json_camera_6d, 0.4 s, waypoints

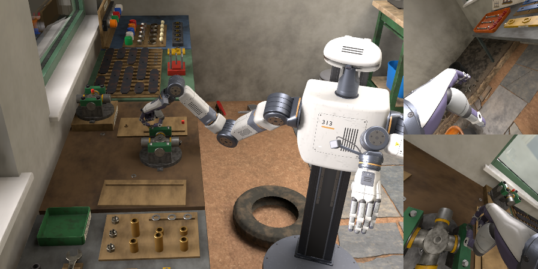R -210 -31 1916, -1 87 50, -98 -11 18, 5, tips 18 33 106, 18 63 108, 6 45 63, -10 43 56, -22 42 51. L 436 228 1285, -1 85 53, 32 -50 81, 96, tips 15 12 123, 21 -106 124, 4 -106 125, -13 -107 122, -28 -104 102. Base. Camera 1085, 1 -85 -52
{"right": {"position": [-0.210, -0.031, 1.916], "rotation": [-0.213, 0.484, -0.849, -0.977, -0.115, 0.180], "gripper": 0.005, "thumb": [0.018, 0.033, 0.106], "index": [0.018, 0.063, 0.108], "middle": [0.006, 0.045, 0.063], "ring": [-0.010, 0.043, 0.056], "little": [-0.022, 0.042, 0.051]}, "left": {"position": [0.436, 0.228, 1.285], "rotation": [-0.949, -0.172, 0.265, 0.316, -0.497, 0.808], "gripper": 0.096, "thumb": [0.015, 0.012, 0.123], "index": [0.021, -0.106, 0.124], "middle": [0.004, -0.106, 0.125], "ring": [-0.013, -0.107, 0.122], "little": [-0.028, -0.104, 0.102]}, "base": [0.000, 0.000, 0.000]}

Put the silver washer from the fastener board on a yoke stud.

{"right": {"position": [-0.210, -0.028, 1.919], "rotation": [-0.213, 0.484, -0.849, -0.977, -0.115, 0.180], "gripper": 0.000, "thumb": [0.019, 0.040, 0.102], "index": [0.019, 0.058, 0.105], "middle": [0.007, 0.045, 0.063], "ring": [-0.010, 0.043, 0.056], "little": [-0.022, 0.042, 0.050]}, "left": {"position": [0.436, 0.228, 1.285], "rotation": [-0.949, -0.172, 0.265, 0.316, -0.496, 0.809], "gripper": 0.096, "thumb": [0.015, 0.012, 0.123], "index": [0.021, -0.106, 0.124], "middle": [0.004, -0.106, 0.125], "ring": [-0.013, -0.107, 0.122], "little": [-0.028, -0.104, 0.102]}, "base": [0.000, 0.000, 0.000]}
